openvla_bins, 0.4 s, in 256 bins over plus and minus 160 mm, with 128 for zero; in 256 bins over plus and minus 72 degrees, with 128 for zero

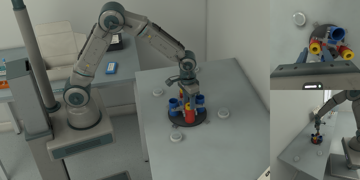R 241 59 1572, 12 79 60, -38 -52 77, 47. Base. Camera 1976, -11 -80 -60

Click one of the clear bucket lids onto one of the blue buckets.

94 164 99 128 128 129 152 128 128 128
